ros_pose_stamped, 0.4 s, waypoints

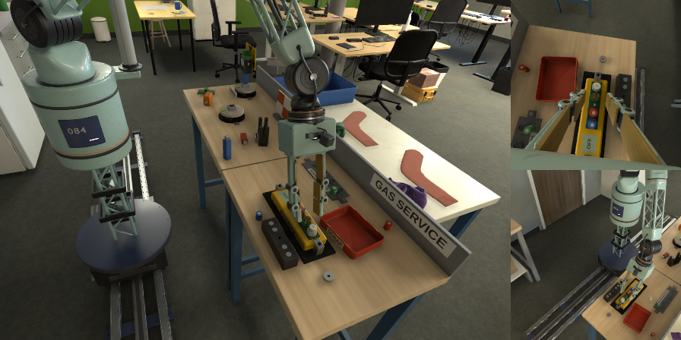R 772 570 95, 36 -1 -93, -2 -100 1, 53. Camera 1197 209 646, -71 33 -62, 38 92 5
pose: {position: {x: 0.7723, y: 0.5698, z: 0.0948}, orientation: {x: 0.983, y: -0.008, z: 0.181, w: 0.005}}
gripper: {position: 0.0529}

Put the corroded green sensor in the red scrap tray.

pose: {position: {x: 0.7723, y: 0.5699, z: 0.0766}, orientation: {x: 0.983, y: -0.007, z: 0.182, w: 0.000}}
